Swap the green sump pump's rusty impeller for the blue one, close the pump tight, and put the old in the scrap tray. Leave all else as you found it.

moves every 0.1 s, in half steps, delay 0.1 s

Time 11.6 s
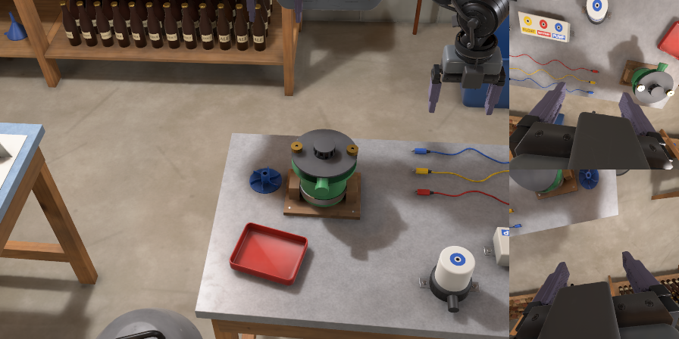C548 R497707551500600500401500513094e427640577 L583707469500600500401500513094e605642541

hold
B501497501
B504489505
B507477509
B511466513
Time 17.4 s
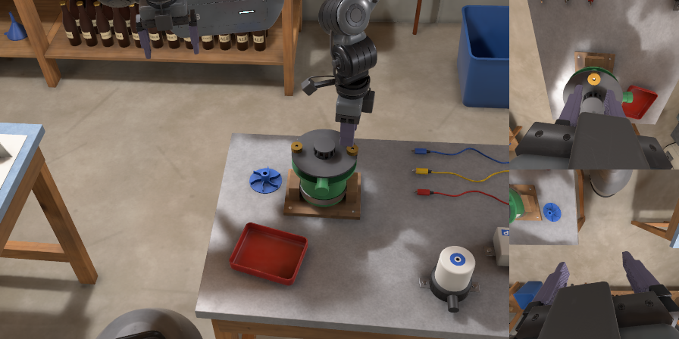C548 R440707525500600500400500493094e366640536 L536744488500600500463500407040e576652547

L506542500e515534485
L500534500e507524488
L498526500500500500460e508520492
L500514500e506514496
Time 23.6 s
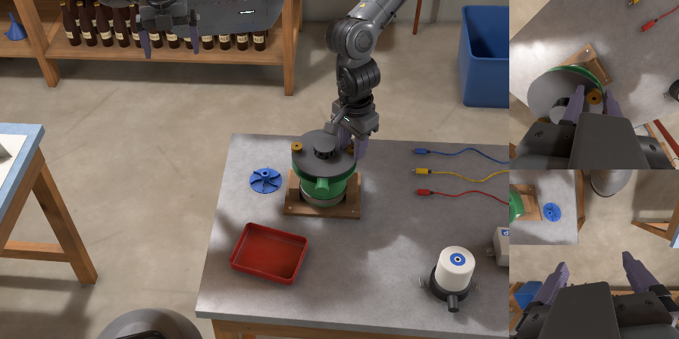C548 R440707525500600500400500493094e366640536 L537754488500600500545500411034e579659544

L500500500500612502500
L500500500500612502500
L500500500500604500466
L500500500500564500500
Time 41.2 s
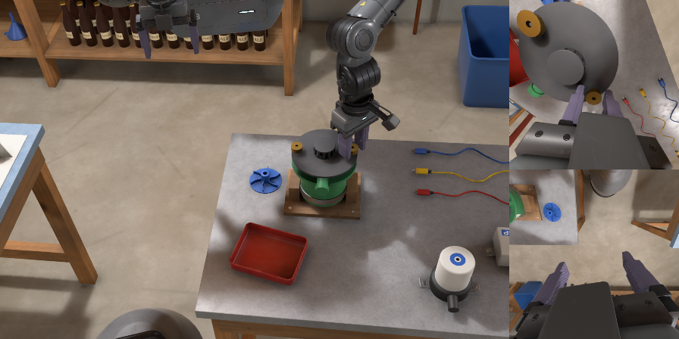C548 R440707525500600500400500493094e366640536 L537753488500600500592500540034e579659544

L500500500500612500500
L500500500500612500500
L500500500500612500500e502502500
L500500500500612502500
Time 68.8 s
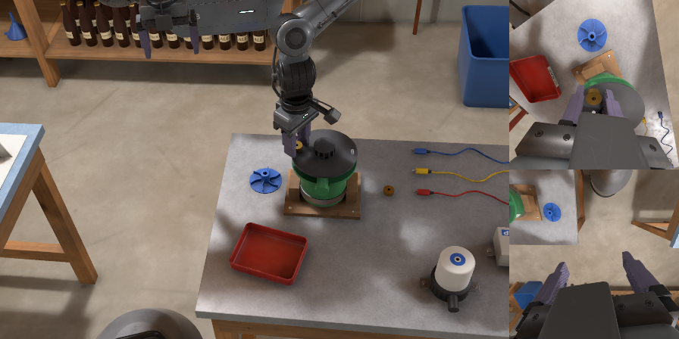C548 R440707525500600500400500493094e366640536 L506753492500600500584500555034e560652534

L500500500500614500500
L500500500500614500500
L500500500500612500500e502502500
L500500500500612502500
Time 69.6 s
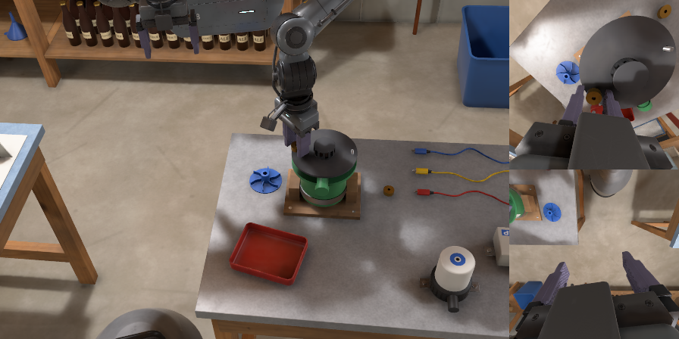C548 R440707525500600500400500493094e366640536 L506753492500600500540500408034e560651534

L500502500500614500500
L500500500500612500500e500500500
L500500500500612500500
L500500500500604500466
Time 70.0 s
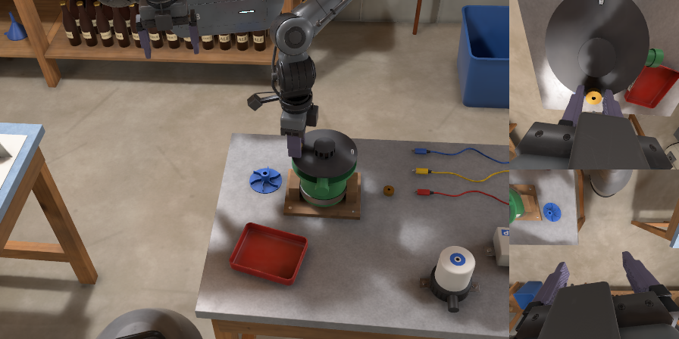C548 R440707525500600500400500493094e366640536 L506754492500600500456500410034e560651534

L500498500500564500500
L500500500500522500500
hold
hold
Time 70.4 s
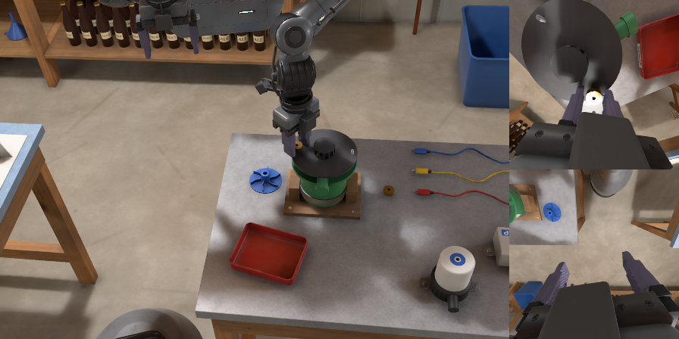C548 R440707525500600500400500493094e366640536 L506753492500600500424500435030e559650535

hold
L500500500500492500500
L500500500500452500500
L500500500500408500500
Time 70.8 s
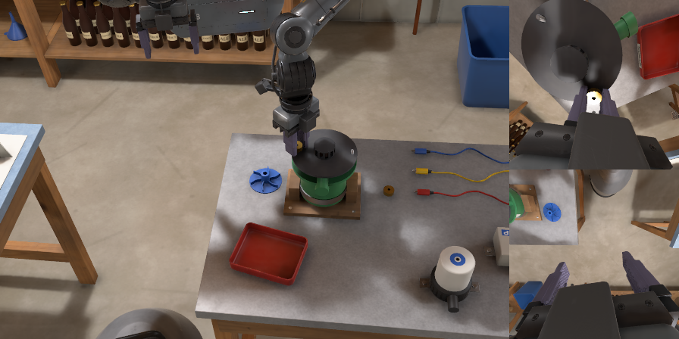C548 R440707525500600500400500493094e366640536 L506753492500600500430500429024e559651534

L500500500500390500500
L500500500500388500500
L500500500500388500500
L500500500500388500500e510516495
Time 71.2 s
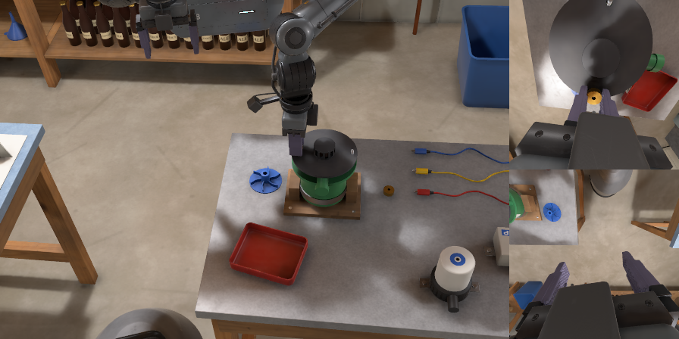C548 R440707525500600500400500493094e366640536 L506753492500600500505500400024e563656532

L500500500500388500500
L500500500500386500500
L500500500500386500500e508516496
L500500500500388500500
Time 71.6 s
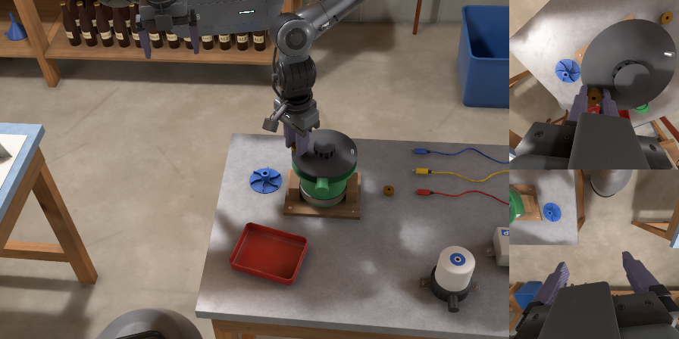C548 R440707525500600500400500493094e366640536 L506753492500600500580500440024e565660531

L500500500500388500500
L500500500500388500500e498498500
L500500500500388500500e496490502
L500500500500386500500
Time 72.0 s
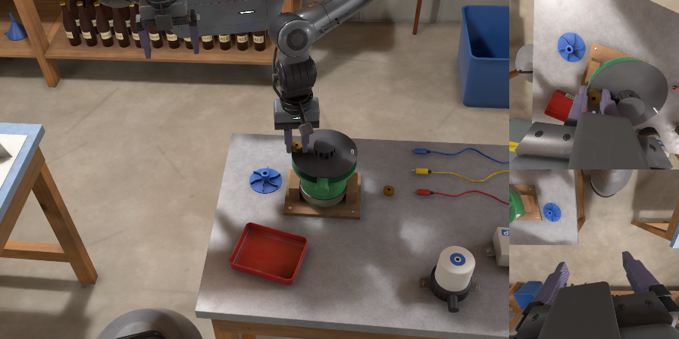C548 R440707525500600500400500493094e366640536 L506753492500600500598500521024e565661531

L500500500500386500500e498500498
L500500500500388500500e496492502
L500500500500388500500
L500500500500388500500e498498500
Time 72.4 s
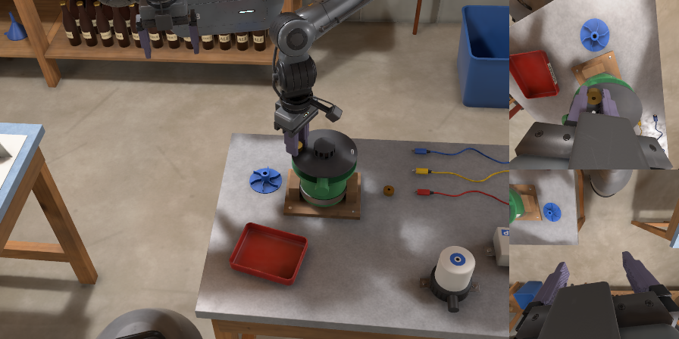C548 R440707525500600500400500493094e366640536 L506753492500600500547500588024e566662531

L500500500500388500500e494492502
L500500500500386500500
L500500500500386500500e498500498
L500500500502388500500e496492500
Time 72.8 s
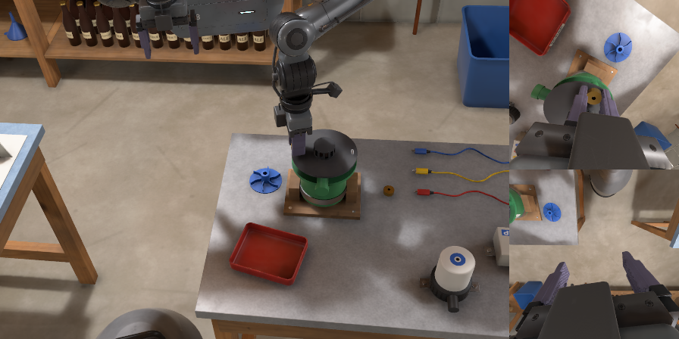C548 R440707525500600500400500493094e366640536 L506753492500600500453500588024e565661531

L500500500500388500500
L500500500500396500510e506514496
L500500500500436500500
L500500500500478500500
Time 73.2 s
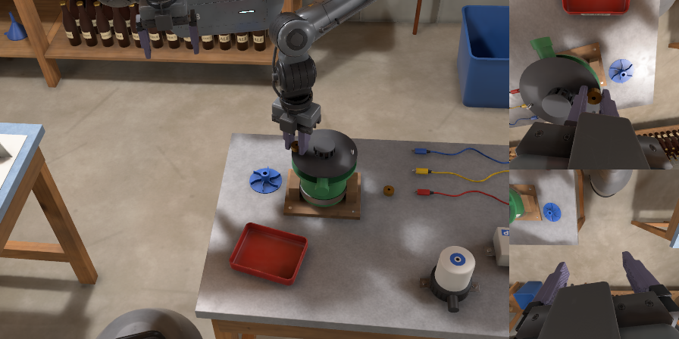C548 R440707525500600500400500493094e366640536 L506753492500600500408500539024e566663530

hold
hold
hold
hold
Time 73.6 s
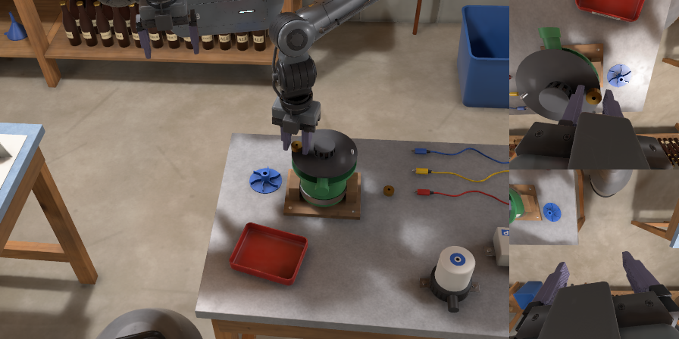C548 R440707525500600500400500493094e366640536 L506753492500600500406500535034e566663530

hold
L500500500500548500500
L500500500500596500500e492484504
L500500500500612500500
L500500500500612500500
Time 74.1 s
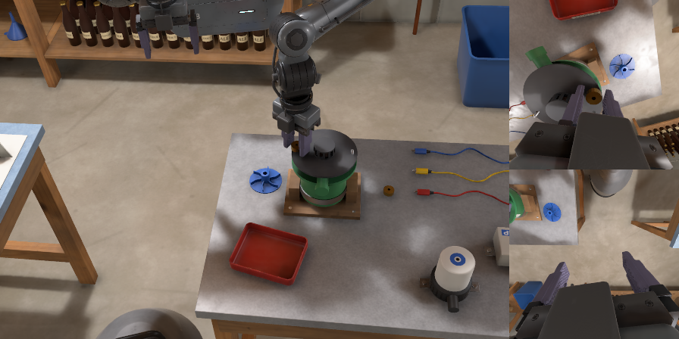C548 R440707525500600500400500493094e366640536 L506753492500600500441500581034e565660531

L498500500500612500500e490480507
L500500500500614500500
L500500500500612500500e490478509
L500500500500612500500
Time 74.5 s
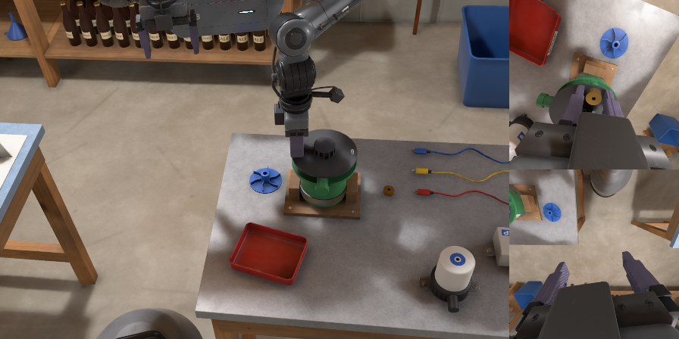C548 R440707525500600500400500493094e366640536 L506753492500600500523500597034e563656532

L500500500500612500500
L500500500500612500500e488478509
L500498500500612500500
L500498500500612500500e494490504
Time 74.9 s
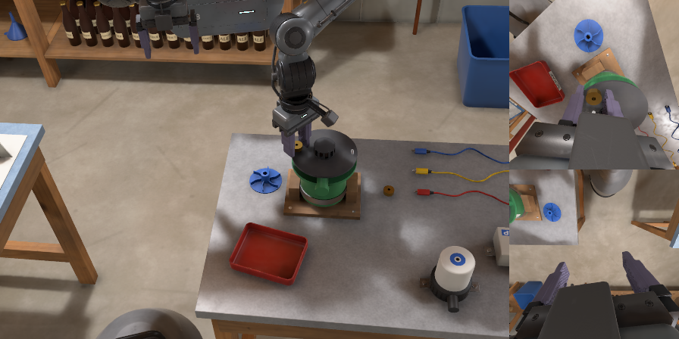C548 R440707525500600500400500493094e366640536 L506753492500600500589500545034e560652534

L500500500500614500500
L500500500500614502500
L500500500500612502500e506506498
L500500500500612500500
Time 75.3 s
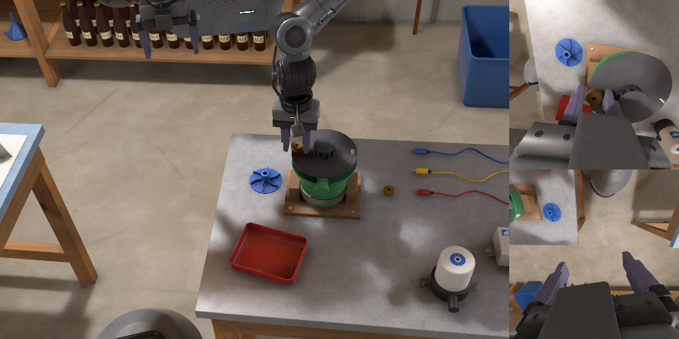C548 R440707525500600500400500493094e366640536 L506753492500600500592500461034e560651534

L500500498500612500500e502506498
L500500498500612500500
L500500500500612500500e498496502
L500498500500614500500e504502498
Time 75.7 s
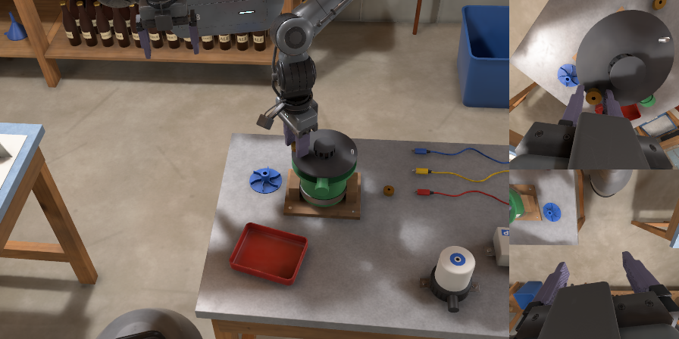C548 R440707525500600500400500493094e366640536 L506753492500600500530500405034e559651534

L500502500500612500500
L500502500500612500500e500500500
L500500500500612500500
L500500500500604502466
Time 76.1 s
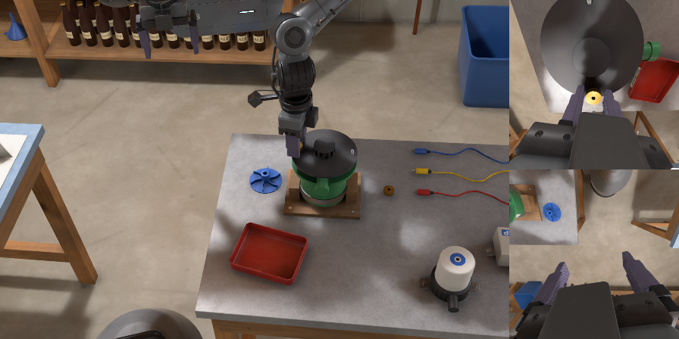C548 R440707525500600500400500493094e366640536 L506753492500600500447500415034e559651534

L500498500500566500500
L500500500500522500500
L500500500
hold
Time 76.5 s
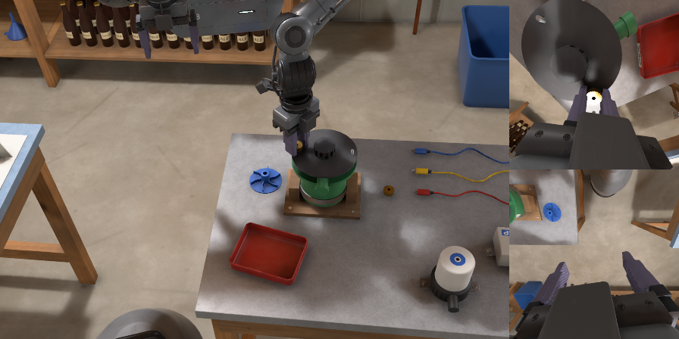C548 R440707525500600500400500493094e366640536 L506753492500600500424500435024e559650535

hold
L500500500500492500500
L500500500500452500500
L500500500500408500500
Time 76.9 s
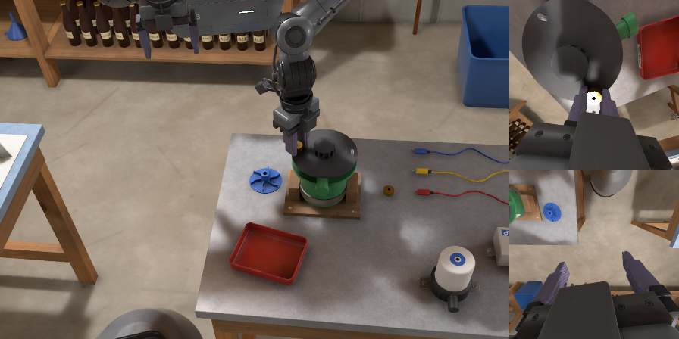C548 R440707525500600500400500493094e366640536 L506753492500600500436500423024e560651534

L500500500500390500500
L500500500500388500500
L500500500500388500500
L500500500500388500500
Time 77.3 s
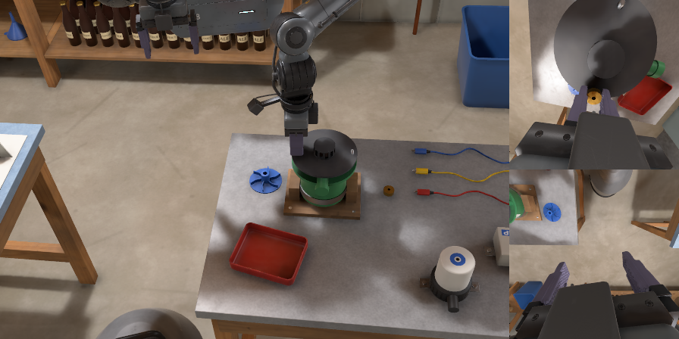C548 R440707525500600500400500493094e366640536 L506753492500600500516500401024e563656533

L500500500500386500500e506516494
L500500500500386500500
L500500500500388500500
L500500500502388500500
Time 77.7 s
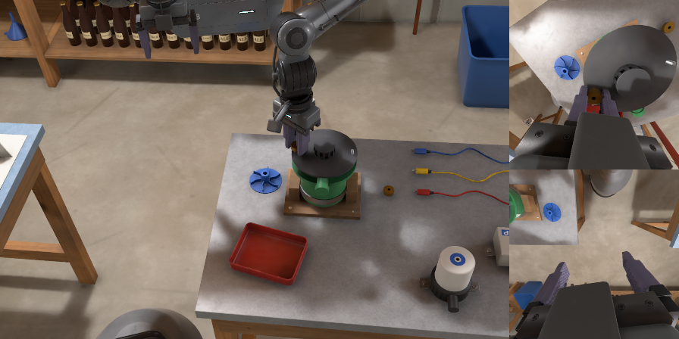C548 R440707525500600500400500493094e366640536 L506753492500600500586500448024e565660531

L500500500502388500500e502510496
L500500500500388500500e496490502
L500500500500388500500
L500500500500386500500e502508498
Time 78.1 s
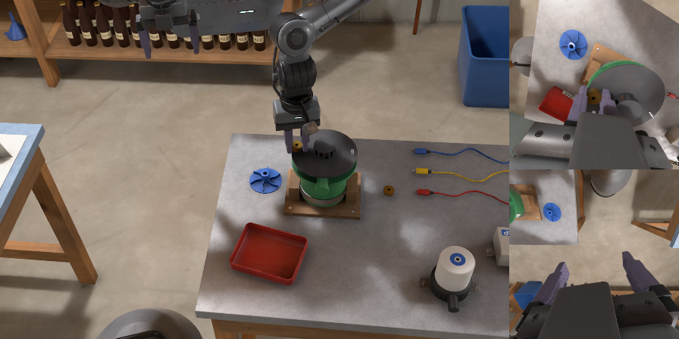C548 R440707525500600500400500493094e366640536 L506753492500600500595500532024e565661531

L500498500500386500500e496494502
L500498500500388500500
L500496500500388500500e500504498
L500496500500388500500e494488504
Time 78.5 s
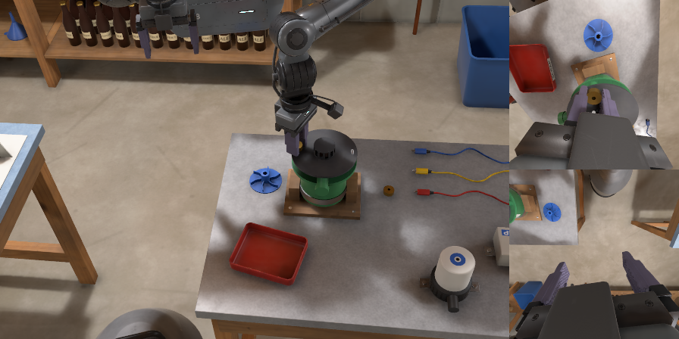C548 R440707525500600500400500493094e366640536 L506753492500600500537500593024e566662531

L500494500500388500500
L500494500500386500500e502506498
L500494500500386500500e496490502
L500492500500388500500
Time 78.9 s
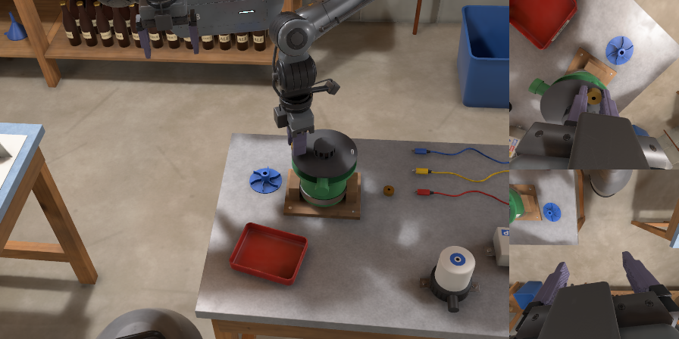C548 R440707525500600500400500493094e366640536 L506752492500600500453500588024e565660531

L500496500502388500500e502508498
L500500500502396500500e496494502
L500500500500436500500
L500500500500478500500e498492502
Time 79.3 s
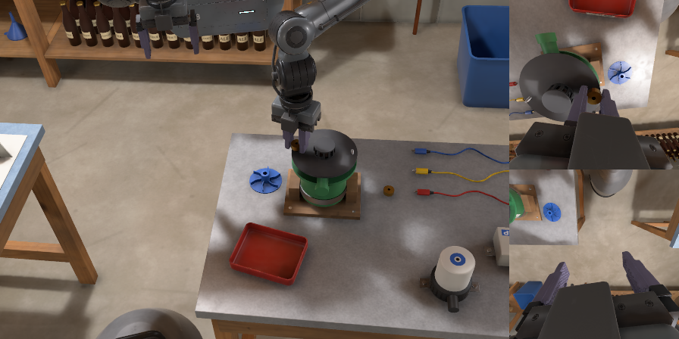C548 R440707525500600500400500493094e366640536 L506752492500600500407500537024e565660531

hold
hold
L500482500
L504464500
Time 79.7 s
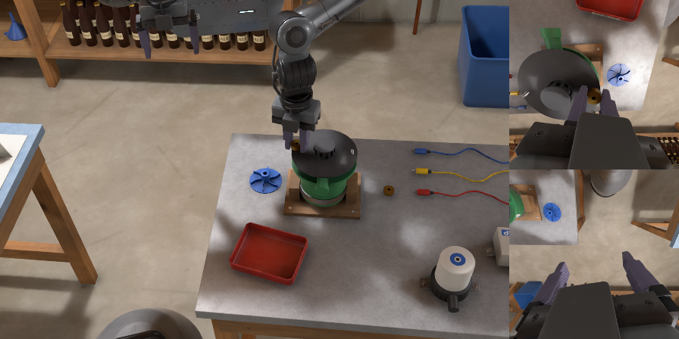C548 R440707525500600500400500493094e366640536 L506751492500600501406500535024e565659532

L522460505
L547464511
L579478520e557492551
L608494524e566488570
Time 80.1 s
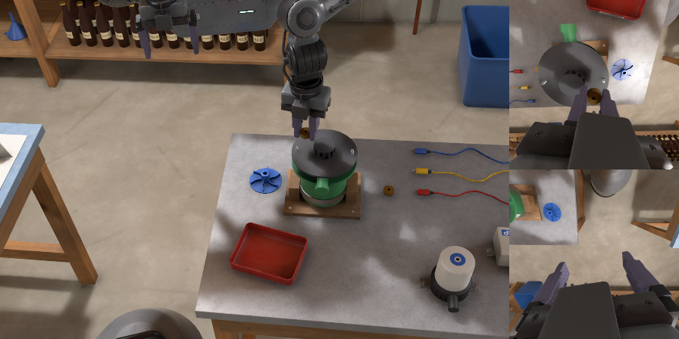C548 R440707524500600500400500493094e366640536 L517743494500600500406500535024e573656539

L618504527e570496576
L618508527e572516572
L616522527e568532566
L610538526e562540561
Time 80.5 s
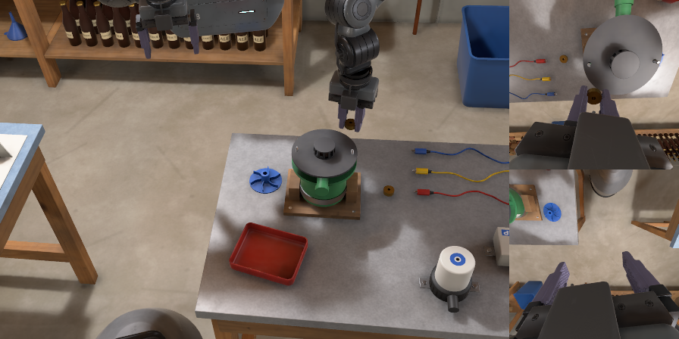C548 R440707525500600500400500493094e366640536 L543746500499600500406499535024e589659556

L593562521e552556541
L573582516e542560526
L545594511e525548509
L522596505e516550493
